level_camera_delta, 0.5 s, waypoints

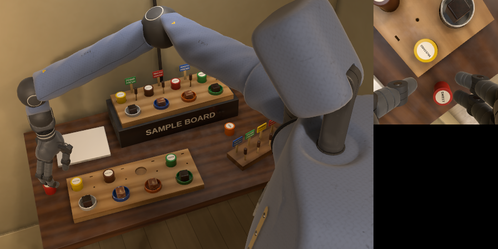R -486 1206 1121, 0 100 -1, -40 -1 -92, 56, tips 0 -40 177, 15 38 178, -15 38 178. Base. Camera 1298, -2 66 75, 100 4 0

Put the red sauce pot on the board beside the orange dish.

R455507500501431501499t500501499i500500500m500500500 B500500500
